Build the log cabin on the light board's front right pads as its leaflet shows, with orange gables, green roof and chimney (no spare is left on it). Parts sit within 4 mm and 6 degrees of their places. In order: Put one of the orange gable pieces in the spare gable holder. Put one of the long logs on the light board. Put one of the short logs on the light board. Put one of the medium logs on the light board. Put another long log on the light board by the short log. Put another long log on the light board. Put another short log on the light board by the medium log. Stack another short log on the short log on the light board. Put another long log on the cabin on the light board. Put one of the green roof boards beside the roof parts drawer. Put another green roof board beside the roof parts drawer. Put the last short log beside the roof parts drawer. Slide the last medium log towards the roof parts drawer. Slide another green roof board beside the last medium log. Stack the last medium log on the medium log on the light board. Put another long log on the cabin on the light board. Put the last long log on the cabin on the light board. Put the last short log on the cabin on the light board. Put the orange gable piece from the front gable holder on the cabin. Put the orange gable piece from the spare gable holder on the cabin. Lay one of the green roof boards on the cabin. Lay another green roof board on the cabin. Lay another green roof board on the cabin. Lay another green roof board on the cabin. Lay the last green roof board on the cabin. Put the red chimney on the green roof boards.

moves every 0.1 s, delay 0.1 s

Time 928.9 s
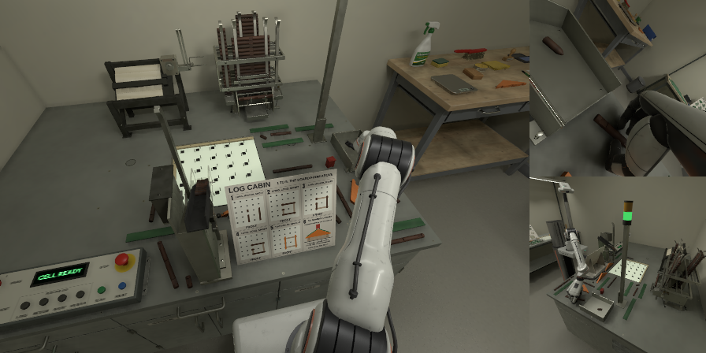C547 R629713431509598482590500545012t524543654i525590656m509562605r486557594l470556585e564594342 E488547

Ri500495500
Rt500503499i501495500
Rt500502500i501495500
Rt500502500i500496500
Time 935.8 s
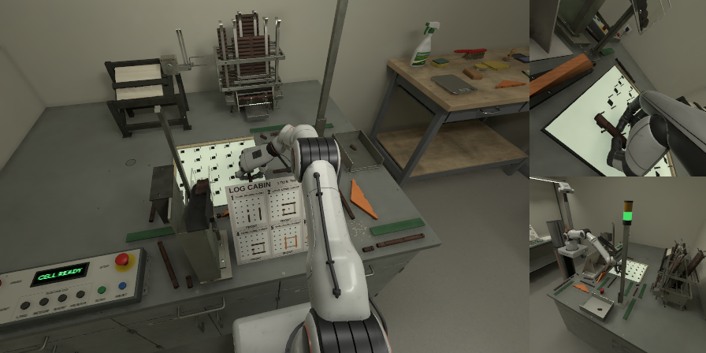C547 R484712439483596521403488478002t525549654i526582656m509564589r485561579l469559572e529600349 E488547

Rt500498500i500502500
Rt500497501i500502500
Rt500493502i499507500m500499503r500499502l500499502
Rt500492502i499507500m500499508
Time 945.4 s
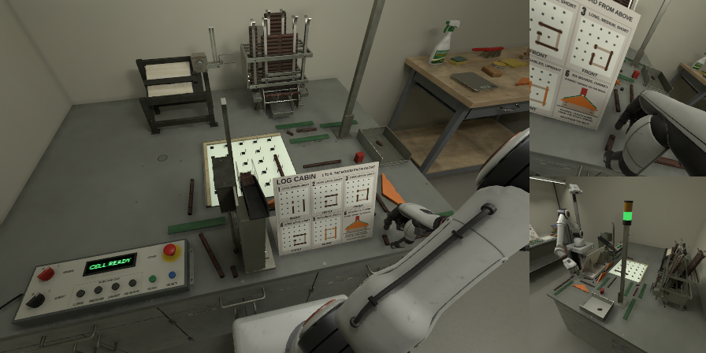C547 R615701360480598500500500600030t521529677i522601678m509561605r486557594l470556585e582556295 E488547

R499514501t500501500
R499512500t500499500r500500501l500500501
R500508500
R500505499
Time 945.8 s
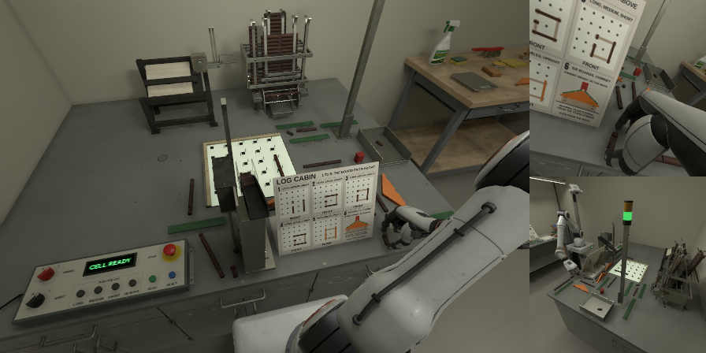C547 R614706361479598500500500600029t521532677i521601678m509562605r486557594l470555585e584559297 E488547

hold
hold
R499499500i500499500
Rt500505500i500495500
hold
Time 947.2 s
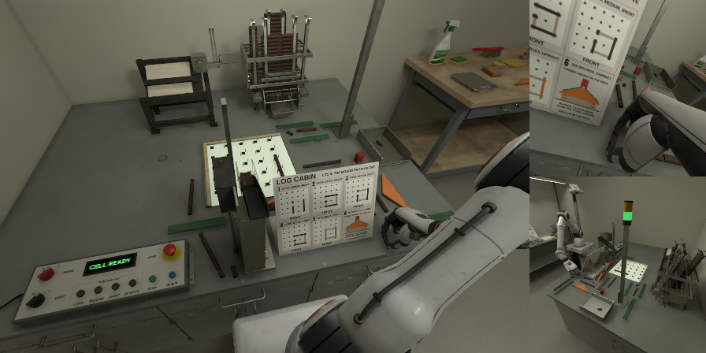C547 R615708361480598500500500600018t521538676i522593678m509562603r486557592l470556582e585560297 E488547

Rm500500495r500500496
Rr500500496l501501497
Rm500500496r500501496l500501497
Rm500500496r500501496l500501497
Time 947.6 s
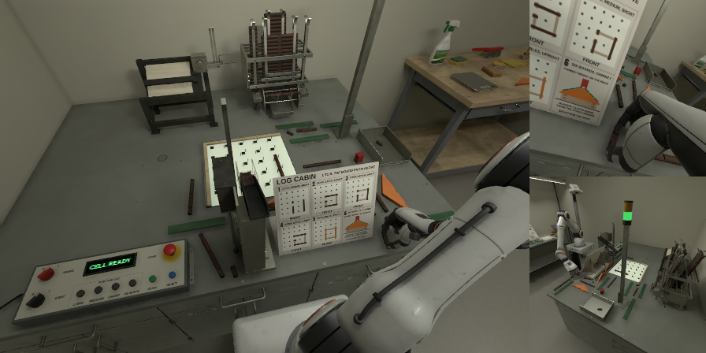C547 R615708361480598500500500600017t521539676i522593678m509562597r486557587l470557578e585560297 E488547

hold
R499494500m500500496r499501496l500501497
R499485500
R499480505500499501500m500501497r499501497l500501497
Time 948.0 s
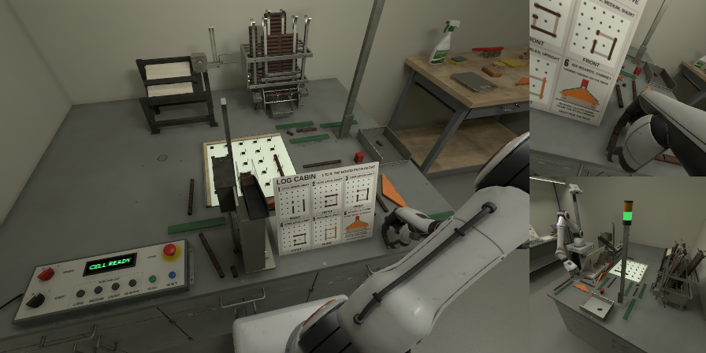C547 R614706361480598500500500600017t521539676i521593678m509562591r486558582l470558574e583558296 E488547

R497481514499498502500m500502498r500502498
R495484531498496503500
R491486548496493505500
R487487559495492506500
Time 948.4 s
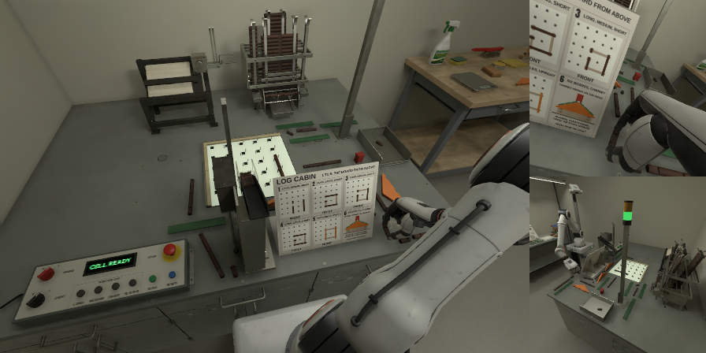C547 R614699368477597498497501600018t521539676i521593678m509564589r486560580l469559572e581557299 E488547

R483486562495492505500
R478484562495494504500
R472482560496495504500
R464482555497496503500
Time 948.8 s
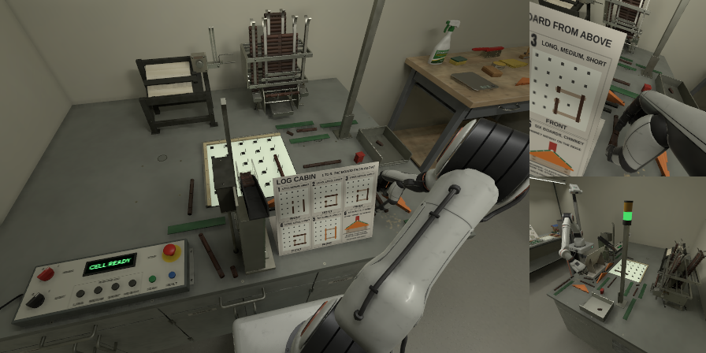C547 R606693393470595486485510598018t521539676i521593678m509564589r486560580l469559572e579566312 E488547

R458484549498497501500
R450488543498498500500
R445492537499499499500
R441496532500499499500
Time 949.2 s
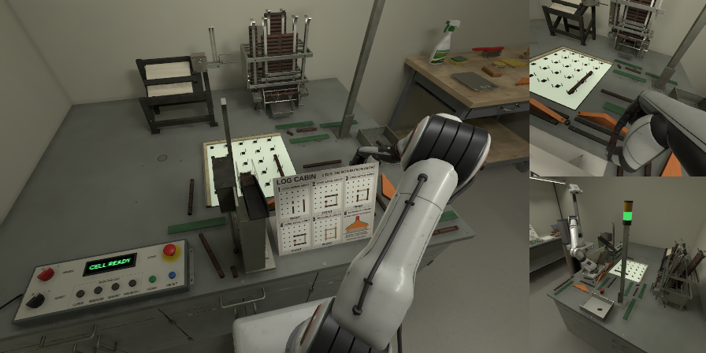C547 R588686416469592478479515597018t521539676i521593678m509564589r486560580l469559572e572571324 E488547

R439499529501499499500
R438503527501499498500
R438506526502500497500
R438508526503500497500
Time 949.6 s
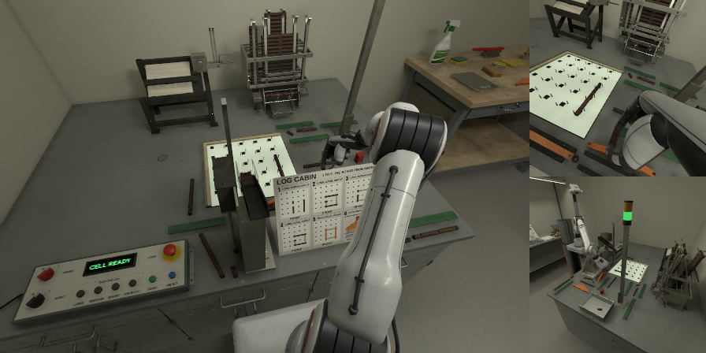C547 R562686429471593476477517596018t521539676i521593678m509564589r486560580l469559572e559571330 E488547

R439508525504500498500
R439508525505501498500
R439507525505501498500
R438507524505500498500
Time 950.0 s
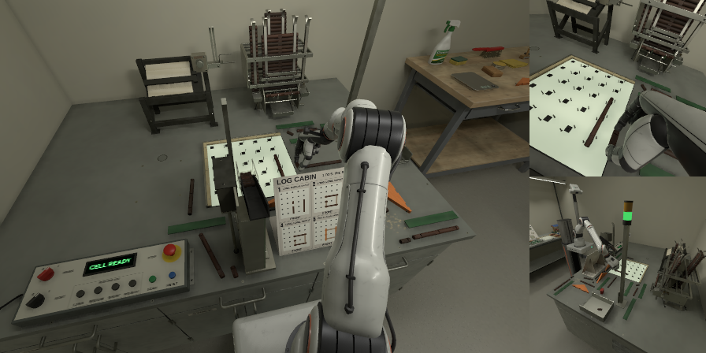C547 R535690442475595479478515596018t521539676i521593678m509564589r486560580l469559572e547574336 E488547

R438507523505500498500
R438507522506501498500
R438506522507501498500
R440508521507501499500
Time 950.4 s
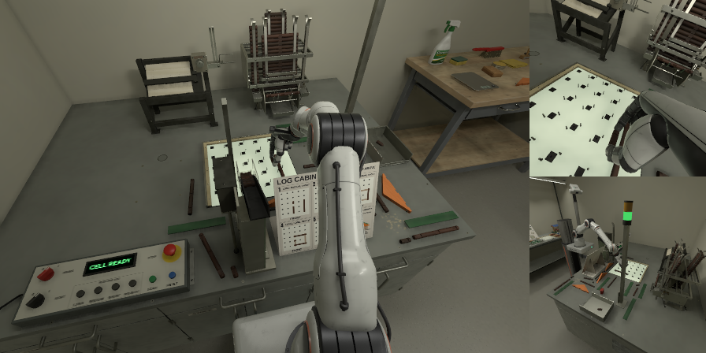C547 R508694453478596484478511597018t521539676i521593678m509564589r486560580l469559572e534579341 E488547

R443510520507501499500
R454510516507501499500
R466508511506500500500
R483505506
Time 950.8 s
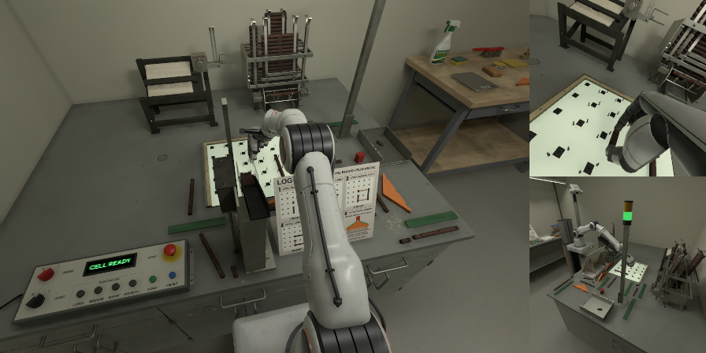C548 R483698462480598492479504598018t521539676i521593678m509564589r486560580l469559572e522588344 E488547

R495502502503501501500
hold
hold
hold
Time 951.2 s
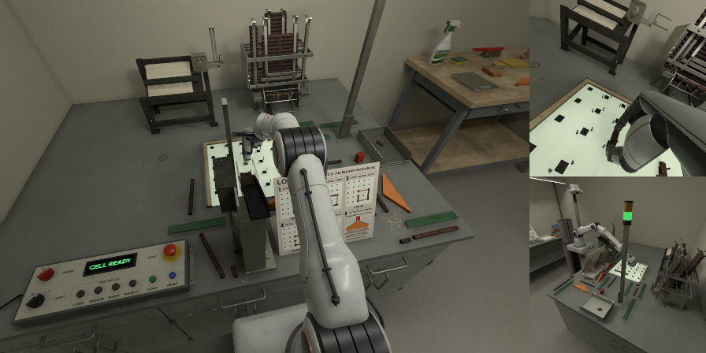C547 R479699464480598496479500598018t521539676i521593678m509564589r486560580l469559572e519590344 E488547

hold
hold
R502499499
hold
hold
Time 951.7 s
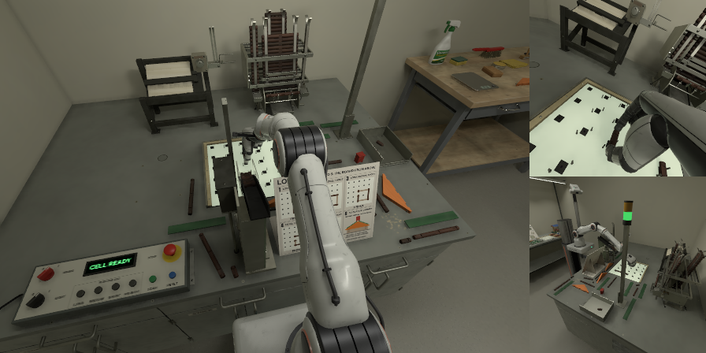C547 R479699464479598496480499598018t521539676i521593678m509564589r486560580l469559572e519589344 E488547

R501499500
R501504499500499500500
R501509499
R500512499
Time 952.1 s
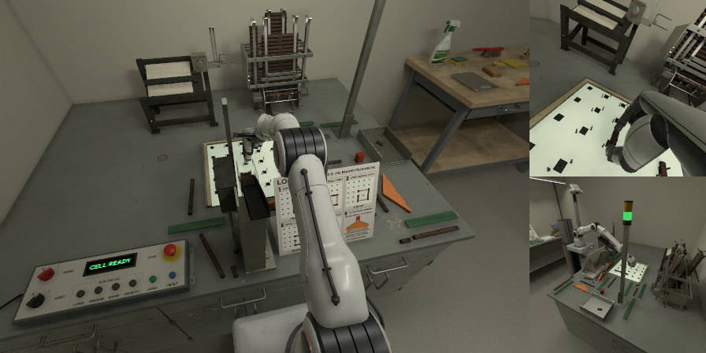C547 R479701464480598496479500598018t521539676i521593678m509564589r486560580l469559572e519590345 E488547

R500512499t500513497r499501500
R500509499
R501506499
hold
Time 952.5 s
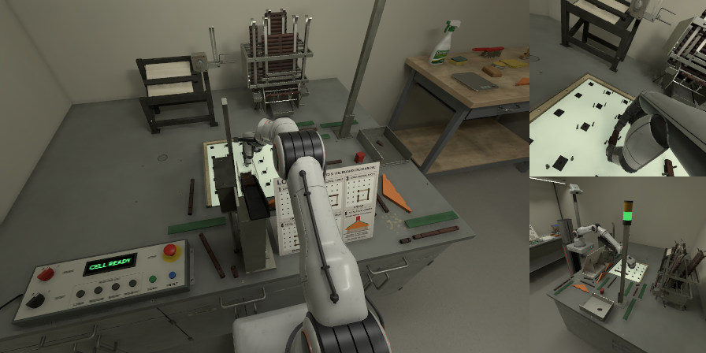C547 R479706464480598496479500598018t521539676i521593678m509564589r485560580l469559572e519593346 E488547

hold
R501500497
R501500496
hold
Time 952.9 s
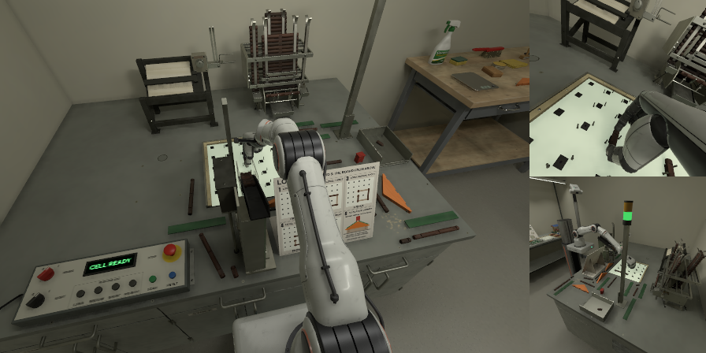C547 R479706463479598496479499598018t521539676i521593678m509564589r485561580l469559572e519593346 E488547

hold
R500500499
R500500500
hold
hold
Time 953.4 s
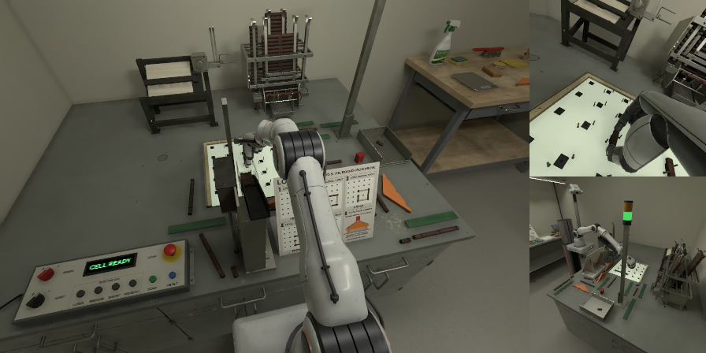C547 R479707463479598496479500598018t521539676i521593678m509564589r485561580l469559572e519594346 E488547

R501499499
hold
Rt501509498i502491498
Rt500503499i500497499
Rt500499500i500501500
Rt500499500i500501500
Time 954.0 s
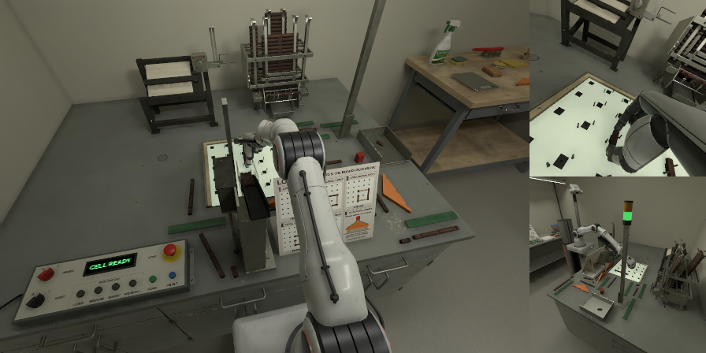C547 R479707463479598496479500598019t521539676i521594678m509564589r485561580l469559572e519594346 E488547

Rt500498500i500502500
Rt500498500i500502500
Rt500495500i500505500m500499503r500499502l500499502
Rm500499508r501496504
Rm500497511r500498508l501497507
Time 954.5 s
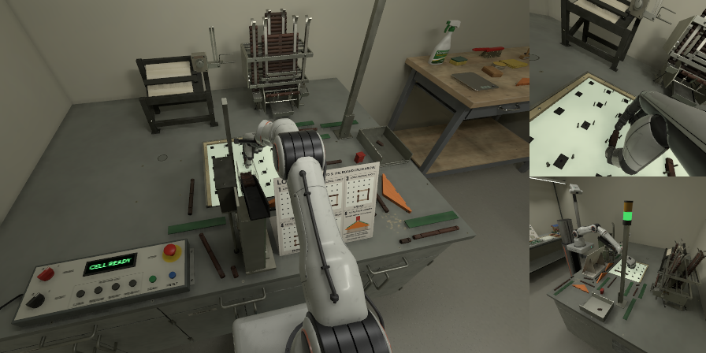C547 R479707463479598496479500598025t521534676i521599678m509563590r486560581l469559573e519594346 E488547

Rm500498510r500499506l501498505
Rt501499500i500501500m499500508r500500504l501497505
Rm500500503r500500503l501498504
R500497499m500501503r500500503
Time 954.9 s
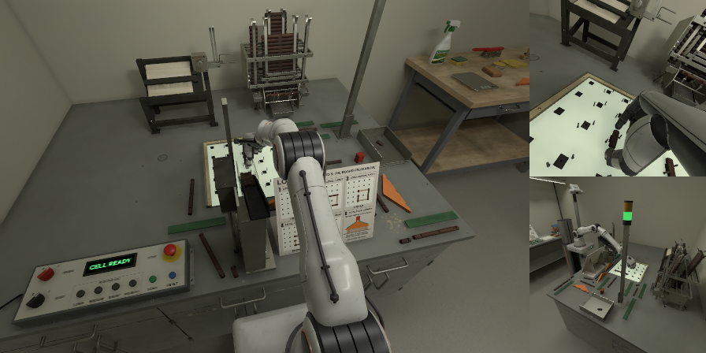C547 R479707463479598496479500598027t521532676i522601678m509561603r486558588l469555579e519594346 E488547

R500488499m500501502r500500503
R501479499r500500503l501500502
R501478500501500500500r500500503l500501502
R500483502m500500501r500500503
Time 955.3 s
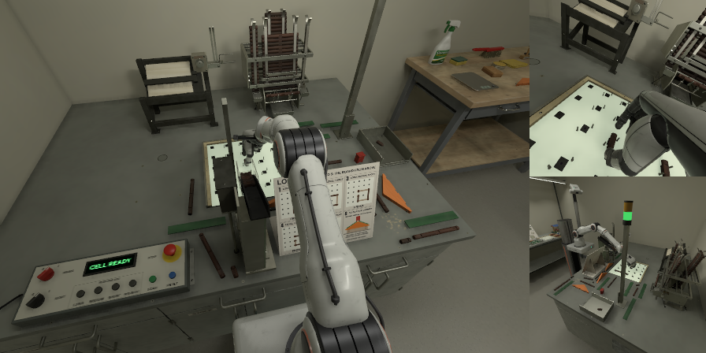C547 R479701463479598497479499598028t521532676i522602678m509562605r486557592l470554583e519591345 E488547

R499486505502499500500l500501501
R499486507504500501500
R500490504
R501496500501500500500
